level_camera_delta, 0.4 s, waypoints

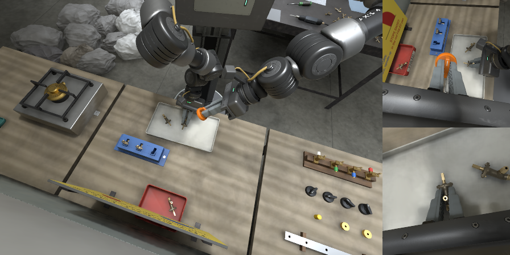R 14 721 378, -18 87 -47, -93 0 36, 10. L 74 466 279, -69 73 -1, 28 27 92, 10. Base. Camera 1562, 5 90 43, 100 -5 0

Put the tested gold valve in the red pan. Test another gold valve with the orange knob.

R499485499500494498490 L500500500500500500490 B500500500
